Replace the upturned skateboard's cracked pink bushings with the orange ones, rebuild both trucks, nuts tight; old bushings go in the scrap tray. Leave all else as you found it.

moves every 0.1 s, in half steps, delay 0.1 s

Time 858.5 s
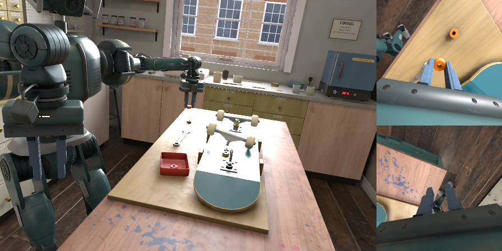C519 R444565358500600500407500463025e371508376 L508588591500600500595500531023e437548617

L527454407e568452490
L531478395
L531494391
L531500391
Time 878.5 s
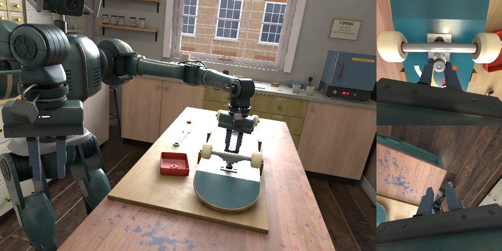C519 R444565358500600500407500463025e371507376 L544593469500600500408500540024e507541535

L500514502
hold
hold
L500506502
L500502500502500500510
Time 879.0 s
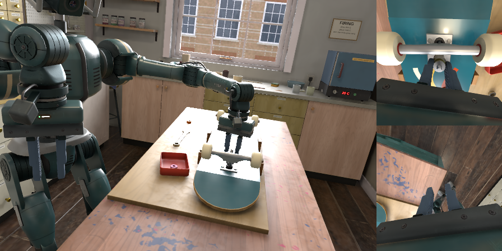C519 R444565358500600500407500463025e371507376 L544595469500600500409500540024e507542535

L500502500502500500507
L500500500
hold
L500496500
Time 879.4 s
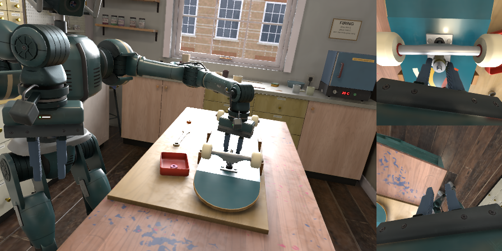C519 R444565358500600500407500463025e371507376 L544596469500600501408500540031e507542535

L500482500
L500466502
L501452508498498500500
L502448520500496500500
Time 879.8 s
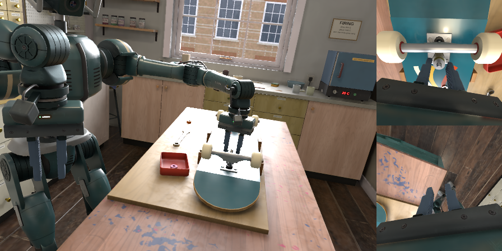C519 R444565358500600500407500463025e371507376 L544592470500600500409500540031e507540535

L502464549500494500500
L503488577500494500500
L505506597500492500500
L504518599500490500500
